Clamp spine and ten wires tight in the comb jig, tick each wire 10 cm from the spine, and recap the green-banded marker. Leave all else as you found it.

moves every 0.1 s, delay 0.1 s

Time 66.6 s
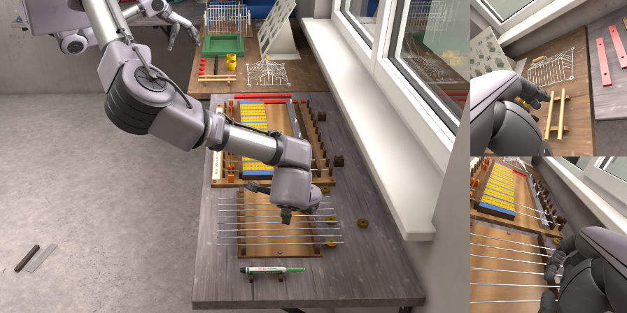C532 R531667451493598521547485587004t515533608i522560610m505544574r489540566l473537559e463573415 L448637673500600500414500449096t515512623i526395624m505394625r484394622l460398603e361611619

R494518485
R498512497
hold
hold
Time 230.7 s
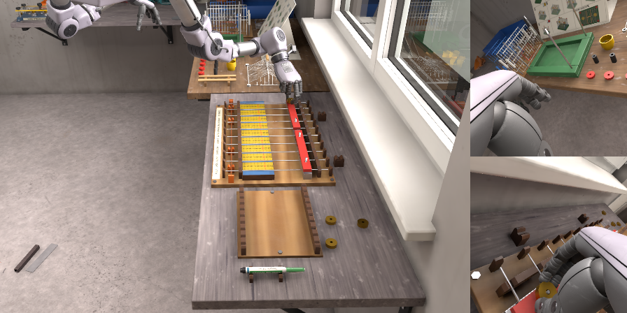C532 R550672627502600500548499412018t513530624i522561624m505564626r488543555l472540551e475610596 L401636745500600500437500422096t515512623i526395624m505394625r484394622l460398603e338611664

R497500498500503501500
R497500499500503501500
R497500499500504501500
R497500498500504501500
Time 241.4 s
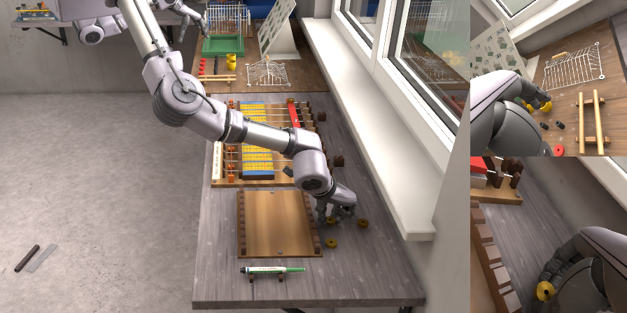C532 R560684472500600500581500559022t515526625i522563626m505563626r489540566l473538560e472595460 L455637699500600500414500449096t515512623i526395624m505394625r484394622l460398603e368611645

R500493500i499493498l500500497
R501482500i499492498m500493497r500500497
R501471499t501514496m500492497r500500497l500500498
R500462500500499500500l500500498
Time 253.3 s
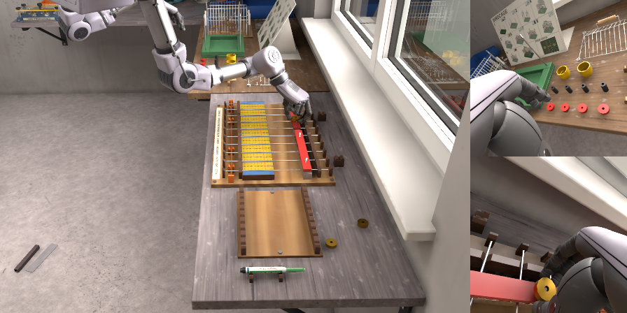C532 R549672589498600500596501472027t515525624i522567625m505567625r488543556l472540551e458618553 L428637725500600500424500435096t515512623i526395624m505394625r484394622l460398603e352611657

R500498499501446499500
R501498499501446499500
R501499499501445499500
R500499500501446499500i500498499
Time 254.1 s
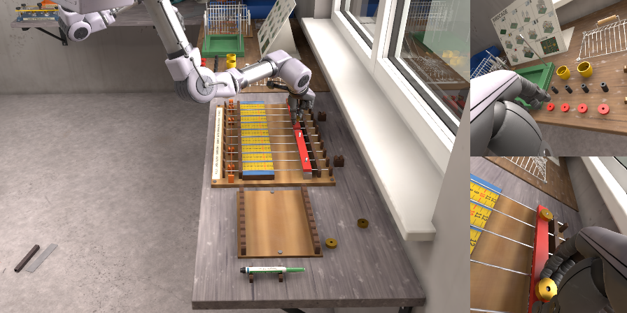C532 R549672588500600499525501597026t515525624i522566625m505567625r488543556l472540551e474615526 L428637725500600500424500434096t515512623i526395624m505394625r484394622l460398603e352611656

R501499500501446500500i500499500
R501499500501446500500
R501499499500446500500
R500499499499449500500
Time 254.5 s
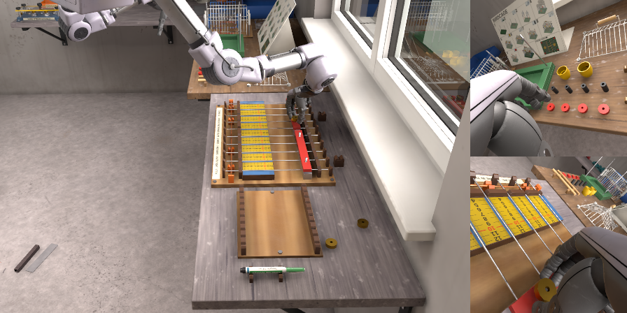C532 R550672589500600500448500585026t515525624i522566625m505567625r488543556l472540551e491607537 L428637725500600500424500434096t515512623i526395624m505394625r484394622l460398603e352611656

R500499500499452500500
R500499500500466501500
R500499500500485501500
R500500499499496500500
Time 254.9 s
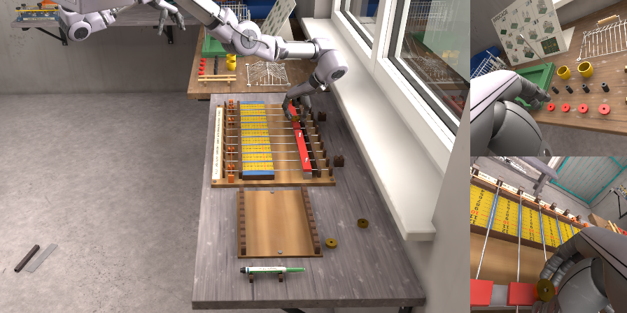C532 R550671589499600501410499544026t515525624i522566625m505567625r488543556l472540551e503593558 L428636725500600500424500434096t515512623i526395624m505394625r484394622l460398603e352611656

R500500499
Rt500501500i500501500r500498505l500498504
R500500500500502500500t500504500m500496500r500497511l501497508
R500500500500505500500t501506499i500499500m500498500r500498509
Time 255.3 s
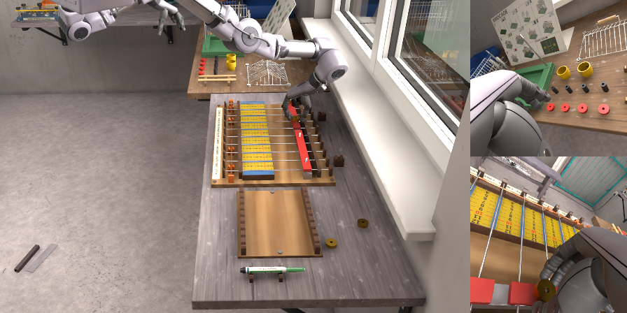C532 R549671589500600500409500542026t515526624i522567625m505567625r488542558l473539553e504592559 L428636725500600500424500435096t515512623i526395624m505394625r484394622l460398603e352611656

R500500499500514499500t502516496i499493499m500493498r500500503l500500502
R500500499500524499500t502523492i499489497m500490496r500500497l500500498
R499501499500536500500t502520493i499489497m500491496r500500497
R500501499500546500500t503520493i499489497r500500497l500500498
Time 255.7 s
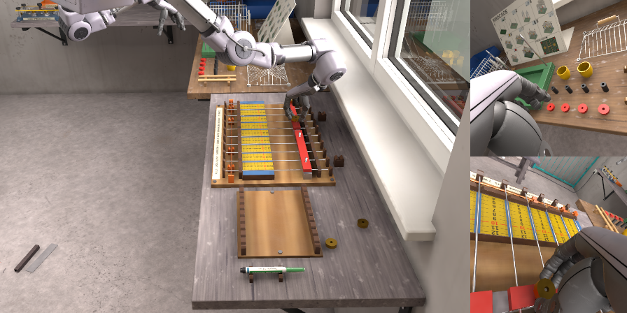C532 R550671589501600500424501565019t514531624i522565625m505564625r489540563l473538557e500599551 L428637725500600500424500435096t515512623i526395624m505394625r484394622l460398603e352611657

R499500500500552500500t504521493i499487496m500490496r500500497l500500498
R499500500501553500500t504519494i499488497m500491497l500500498
R499500500501554500500t504518494i499489497m500492497r500501497l500500498
R499501500501554499500t504516495i499490497m500493497r500501497l500501498
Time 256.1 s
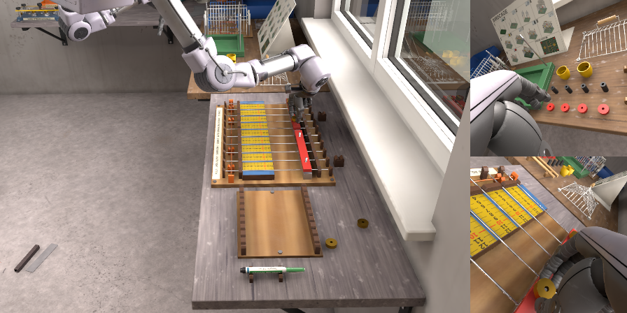C532 R550671588499600499490501600019t514531624i522565625m505563624r489540559l473538554e487610531 L428637725500600500424500435096t515512623i526395624m505394625r484394622l460398603e352611657

R499501500501554499500t503514496i499491498m500494498l500501498
R500500500500554499500t503513496i499492498m500495498r500501498l500501498
R500501500500553499500t503512497
R500501500500553499500t502511497i499492498m500496499r500501499l500501499
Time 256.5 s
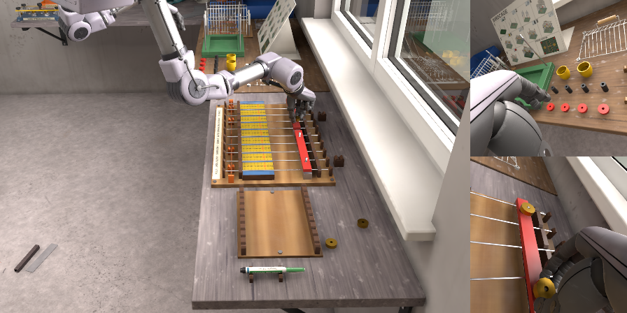C532 R549672588499600500565501576019t515530624i522566625m505563625r488542556l473539552e468617527 L428637725500600500424500434096t515512623i526395624m505394625r484394622l460398603e352611656

R500500500499553499500t502510497i499493498
R500500500499554499500m500497499r500501500l500501499
R500501500499554499500t502510498
R500501500498554500500
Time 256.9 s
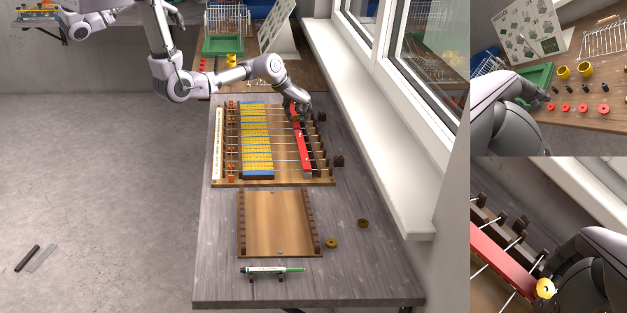C532 R549672589499600501600501508020t515530624i522565625m505563625r488543556l472540551e457620540 L428636725500600500424500434096t515512623i526395624m505394625r484394622l460398603e352611656

R500500500498554500500t502511497
R501500500499553500500
R501500500499554500500
R501500499499553500500
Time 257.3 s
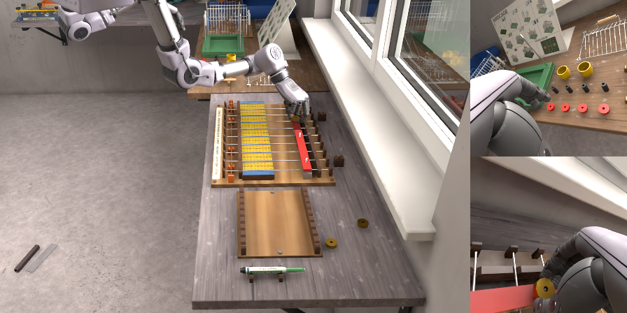C532 R549672589500600501575501433020t515529624i522565625m505563624r488543556l472540551e461617558 L428637725500600500424500434096t515512623i526395624m505394625r484394622l460398603e352611656

R501500499499553500500
R501500499499553501500t502513496
R501500499499554501500
R501500499500554501500
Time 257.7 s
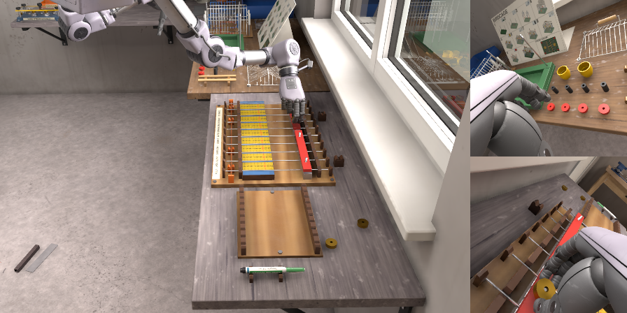C532 R549672589501600501504500400019t514529624i522565625m505563624r488543556l472540551e478606572 L428636725500600500424500434096t515512623i526395624m505394625r484394622l460398603e352611656

R500499498500538501500t503514497i499493498m500497499
R500499498500517501500i499492498m500496499
hold
Rt504513496i499494498m500497499
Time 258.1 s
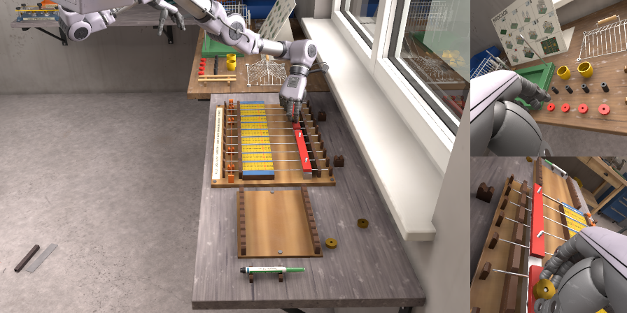C532 R549671589501600500461500408019t514529624i522564625m505563625r488543556l472540551e493592579 L428636725500600500424500434096t515512623i526395624m505394625r484394622l460398603e352611656

Rt504511497m500498499
R500500499500497501500t502505499i500498500m500499500
R500500498500494501500t499500500i500500501m500501500
R500500498500486500500t499500500i500501500
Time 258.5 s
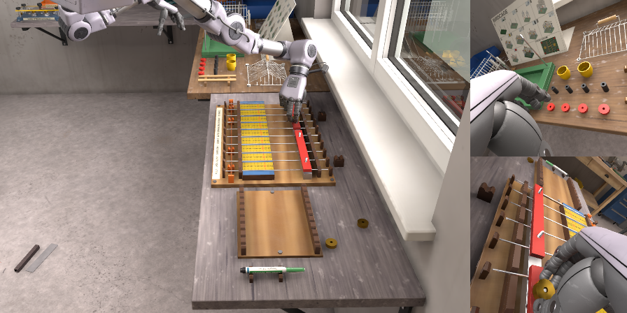C532 R549671589500600500463500407021t514528624i522565625m505563625r488543556l472540551e493592579 L428636725500600500424500434096t515512623i526395624m505394625r484394622l460398603e352611656

R500501499500476500500t499500500m500501500
R500501500500464500500t500500499i500501500m500501500
R500501500501454500500t500499500i500502500m500502500
R499501499500448500500m500503500
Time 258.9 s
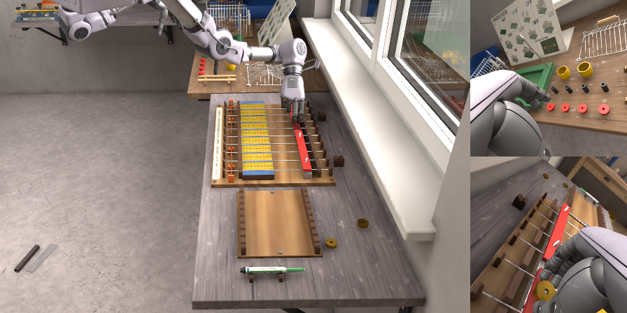C532 R550671589500600500504500400024t514526624i522566625m505565625r488543556l472540551e483601575 L428636725500600500424500435096t515512623i526395624m505394625r484394622l460398603e352611656

R499501499500445500500t500499500m500502500
R499501500500447500500
R500501500500445500500r500499502l500499502
R500500500500446500500
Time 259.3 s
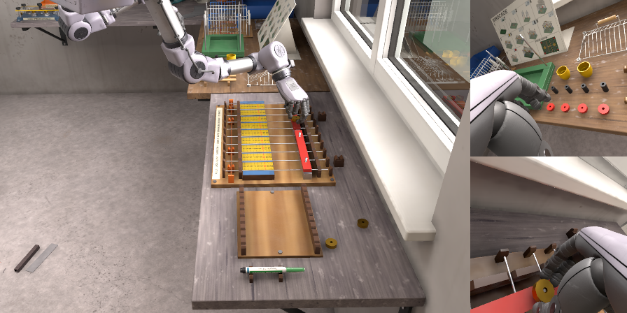C532 R549672589499600500573500432027t514525624i522567625m505567625r488543556l472540551e465614562 L428636725500600500424500435096t515512623i526395624m505394625r484394622l460398603e352611657

R500500500501445499500m500501500r500498504l500499504
R501500500501446499500t501500500i500501500r500499505l500499505
R500500500501446500500r500499505l500499505
R500499500501445500500r500499504
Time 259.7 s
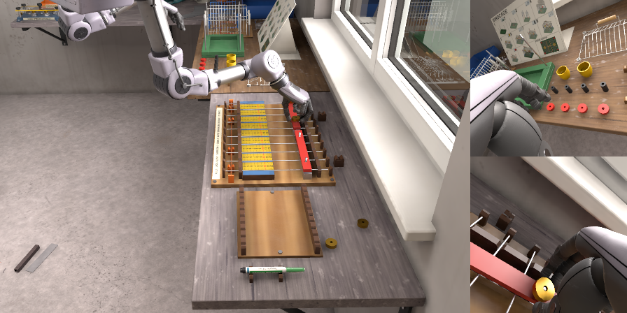C532 R549672588499600499600501506028t514525624i522568625m505568625r488541561l473538556e456620546 L428637725500600500424500435096t515512623i526395624m505394625r484394622l460398603e352611657

R501499500501446500500r500499503
R501499501501446500500l500500501
R501499501502446500500
R500499501502445500500i500499500
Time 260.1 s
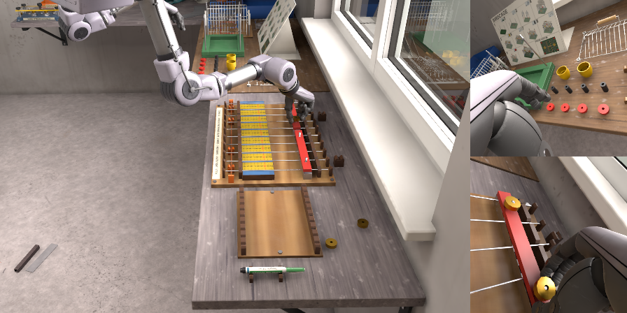C532 R549672588500600499565501576028t515525624i522569625m505568625r489540565l473538558e463619530 L428637725500600500424500435096t515512623i526395624m505394625r484394622l460398603e352611656

R501499500501446501500r500500501l500500501
R501499501501445501500
R501498501501445501500
R501499500501446501500
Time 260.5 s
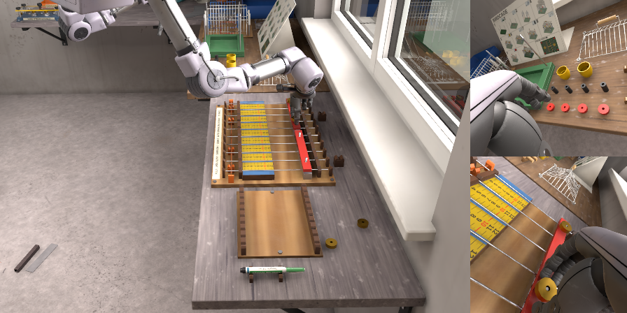C532 R549672588501600499491501600028t515525624i522568625m505568625r489540565l473538559e481612528 L428637725500600500424500434096t515512623i526395624m505394625r484394622l460398603e352611656

R501499501501446501500
R501499502501449501500
R500499501500450501500
R499498501500461501500
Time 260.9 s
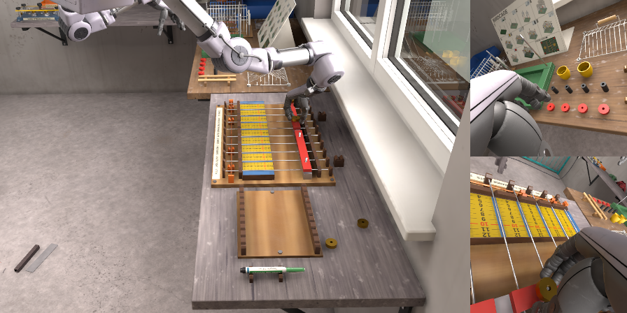C532 R550672588501600500424501565028t515525624i522568625m505568625r489540566l473538559e497602546 L428637725500600500424500434096t515512623i526395624m505394625r484394622l460398603e352611656

R499497502500479501500
hold
hold
hold
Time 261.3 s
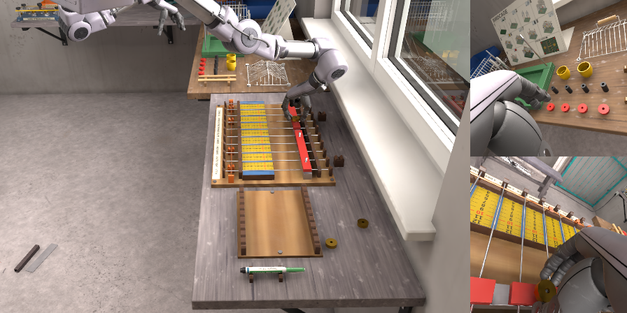C532 R549672588500600500409500542028t515525624i522568625m505568625r489540566l473538559e504593559 L428637725500600500424500435096t515512623i526395624m505394625r484394622l460398603e352611656

hold
hold
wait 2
R500500501500503500500t500503500i500497500m500497500
R500500501500508500500i500499500m500499500
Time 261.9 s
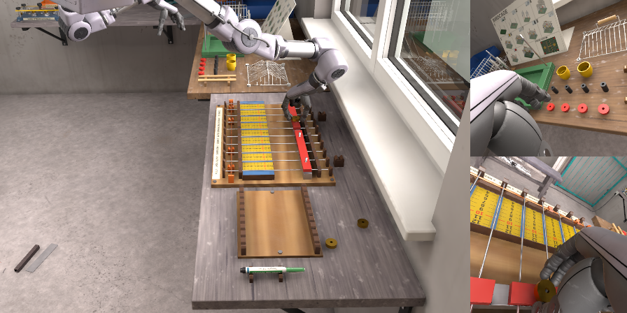C532 R549672589500600500409500542028t515525624i522568625m505568625r489540566l473538559e504593559 L428637725500600500424500435096t515512623i526395624m505394625r484394622l460398603e352611656

R500500499500517500500t501513497i500494498m500495498r500500499l500500499
R500501499500526500500t501500500i500498500m500498500r500500501l500499500
R499501499500538500500t501505499i500497500m500498500r500500501
R499500499500549500500t503515496i499492498m500495498r500500498l500500498
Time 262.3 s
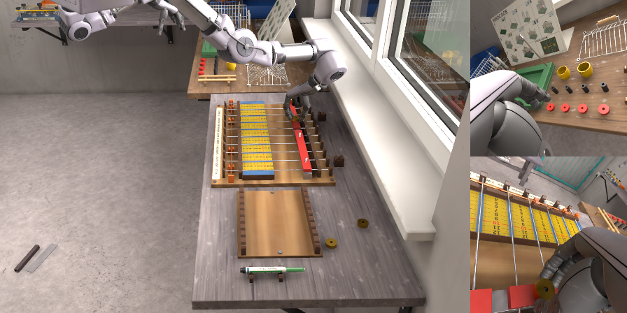C532 R550671589500600500422500562022t514529624i522566625m505565624r489540565l473538559e500599551 L428636725500600500424500435096t515512623i526395624m505394625r484394622l460398603e352611657

R498500499501553500500t503525492i499487496m500490496
R499501500501554500500t503523492r500500497
R498501500501554500500t504521493r500500497l500500498
R498500501501554499500t504518494m500493498r500500497l500500498
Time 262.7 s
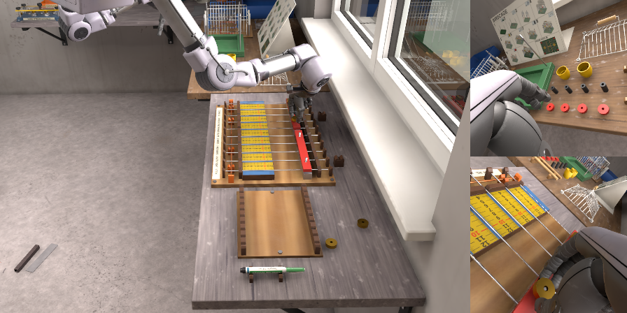C532 R550672589500600499486501599019t513531624i522565625m505563624r489540563l473538557e485610530 L428637725500600500424500435096t515512623i526395624m505394625r484394622l460398603e352611657

R499500501501553499500t504517495i499489497r500500497l500500498
R499500501501554499500t504515495i499490497m500494498r500500497l500500498
R499500501500554499500t503513496i499492498m500495498l500501498
R499500501500554499500t503512497i499493498m500496498r500501497l500501498
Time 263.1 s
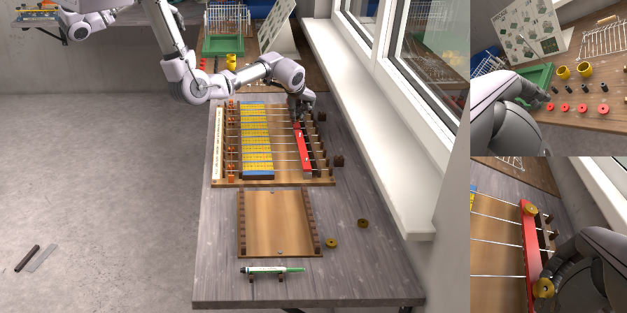C532 R550671588499600500561501579019t514530624i522565625m505563625r489540560l473538555e467617527 L428637725500600500424500434096t515512623i526395624m505394625r484394622l460398603e352611656

R500500501499555499500t502511497i499492498m500497499l500501498
R500500501499554499500l500501498
R500500501499554499500t502510497i499493498r500501499
R501500501499554499500l500501499
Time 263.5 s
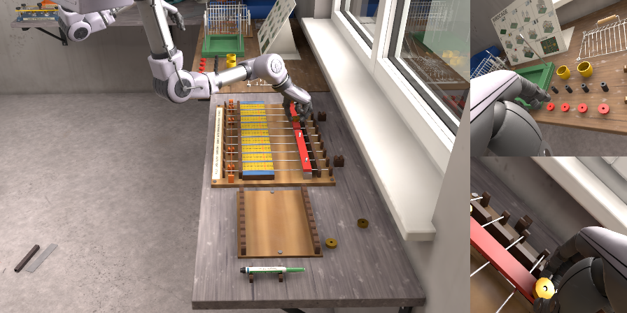C532 R549672588499600501599501511020t515530624i522565625m505563624r488541557l473539552e456620542 L428637725500600500424500434096t515512623i526395624m505394625r484394622l460398603e352611656

R501500501499553500500r500501499
R501500501499554500500t502512497r500501499
R501500501499555500500t502514496i499493498
R501500500499554500500t503515496m500496498
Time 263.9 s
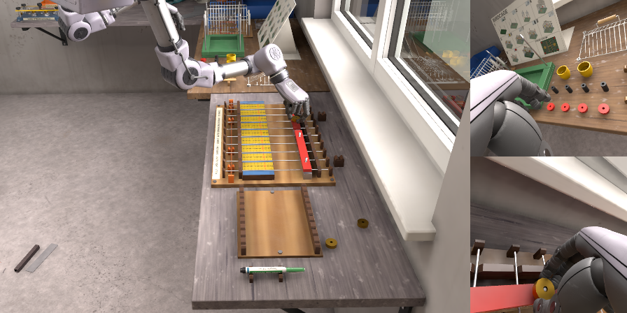C532 R549672589500600501577501437020t514529624i522565625m505563624r488542556l472540551e462616559 L428637725500600500424500434096t515512623i526395624m505394625r484394622l460398603e352611656

R501499500499553501500i499492498
R501499500499554501500
R501499500498553501500t503515496
R501499499499549501500
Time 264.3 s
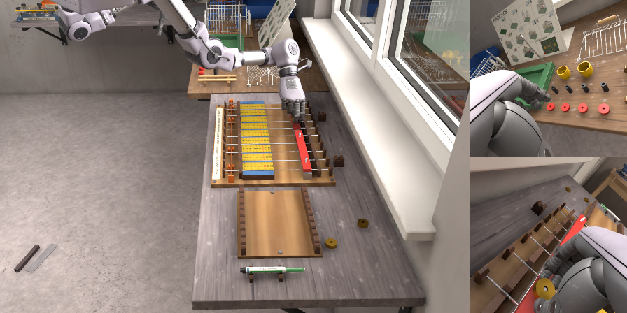C532 R549672589500600501508501400020t514529624i522565625m505563624r488543556l472540551e479605572 L428637725500600500424500434096t515512623i526395624m505394625r484394622l460398603e352611656

R501499499499532501500
hold
hold
R500499498500500500500
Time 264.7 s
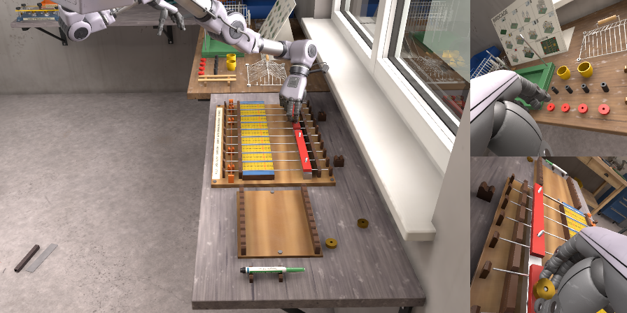C532 R549672589500600500461500408020t514530624i522565625m505563624r488543555l472540551e493591579 L428636725500600500424500434096t515512623i526395624m505394625r484394622l460398603e352611656

Rt504514497
hold
Rt503511497i499494498m500497499
R501500499500497501500t501504499i500498500m500499500
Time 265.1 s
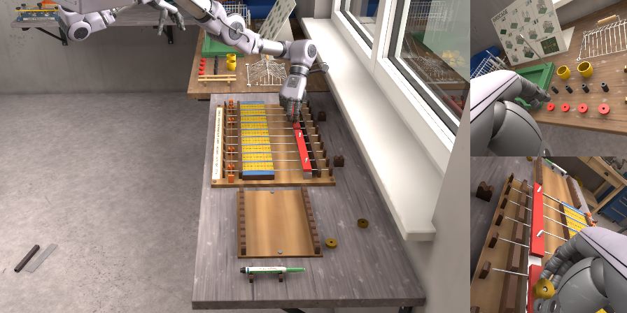C532 R549672589500600500461500408020t514529624i522565625m505563624r488543555l472540551e493592579 L428636725500600500424500434096t515512623i526395624m505394625r484394622l460398603e352611656

R501500498500493501500t499500500i500501500m500501500
R500499499499484500500t500499500
R500500499499474500500i500501500m500501500
R499501500500462500500t500500499i500501500m500501500
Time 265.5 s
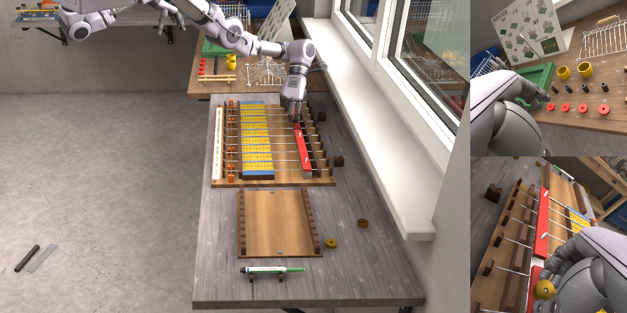C532 R550671589500600500472500404023t514527625i522566625m505564624r488543555l472540551e490595578 L428636725500600500424500435096t515512623i526395624m505394625r484394622l460398603e352611656

R500501500500452500500t500499499i500502500m500502500
R499501499500448499500
R500500499500447499500
R499500499500446500500
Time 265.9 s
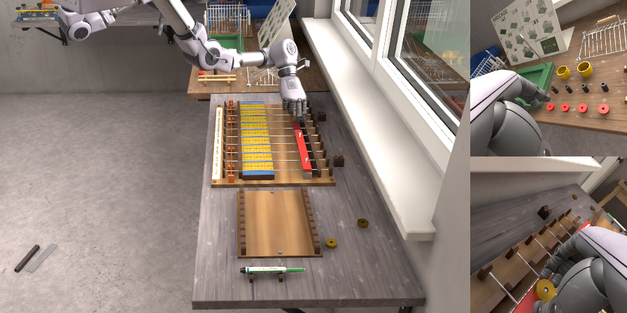C532 R550672589500600500536500407026t514526624i522568625m505566624r488543555l472540551e473609569 L428636725500600500424500435096t515512623i526395624m505394625r484394622l460398603e352611656

R500500500500445500500
R500500500501446499500r500499503l500499502
R500500500501447499500t500500501l500499503
R500500500501445500500m500501501r500499505l500499504
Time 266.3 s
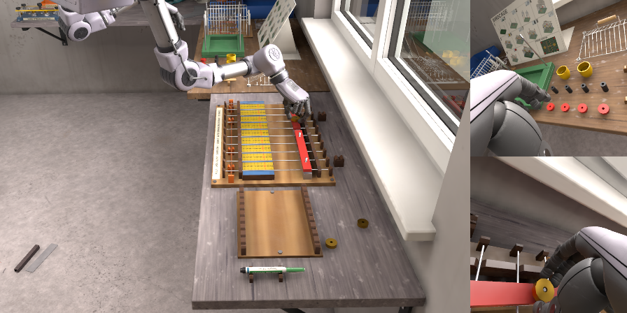C532 R549671589499600500592501461026t514526624i522568625m505566624r488542556l472540551e458618554 L428636725500600500424500435096t515512623i526395624m505394625r484394622l460398603e352611657

R501500500501447500500t501500501r500499505l500499504
R501500501501447500500t501500500r500499505l500499504
R500500501501446500500m500501500
R500500500501446500500r500499503l500499502
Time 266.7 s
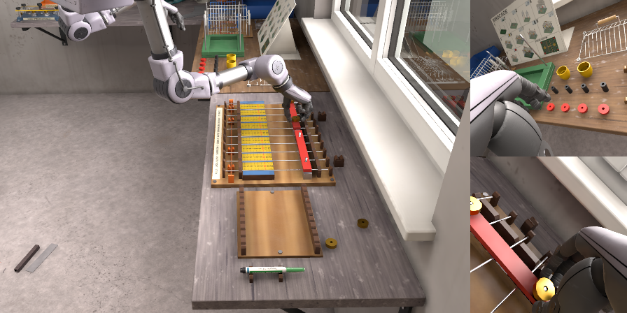C532 R549672589499600499592501539027t515526625i522568625m505567625r489541562l473538556e458620537 L428637725500600500424500435096t515512623i526395624m505394625r484394622l460398603e352611657

R501500500501445500500l500500502
R501499501501446501500
R501499501501445502500r500500501
R501499500501446502500
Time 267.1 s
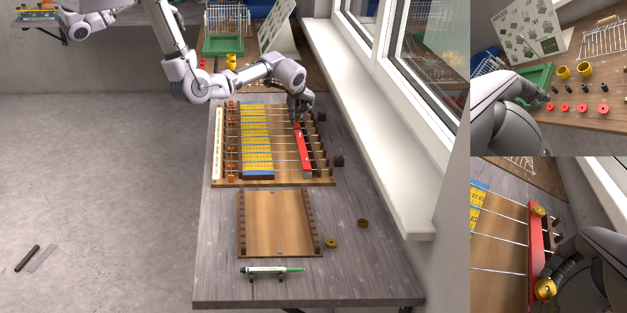C532 R549672589501600498536501593027t515526624i522568625m505568625r489540565l473538559e473615526 L428637725500600500424500435096t515512623i526395624m505394625r484394622l460398603e352611656

R501498500501446501500
R501498501501446501500
R501499502501446502500
R501499502500449502500
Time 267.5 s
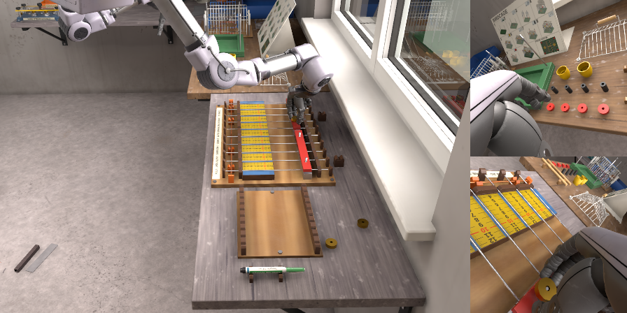C532 R550672588502600499458501591027t515526624i522568625m505568625r489540566l473538559e490607536 L428637725500600500424500434096t515512623i526395624m505394625r484394622l460398603e352611656

R500499501500451501500
R499498501500465501500
R498497501499484501500
R498499500499496501500
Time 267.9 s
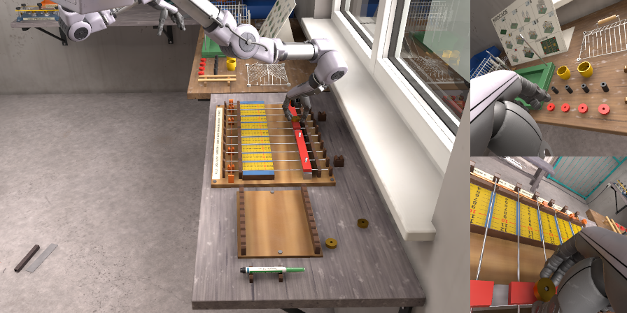C532 R550672589501600501411500545028t515526624i522568625m505568625r489540566l473538559e503594557 L428636725500600500424500434096t515512623i526395624m505394625r484394622l460398603e352611656

hold
hold
hold
R500500500500503500500t500504500i500496500m500496500
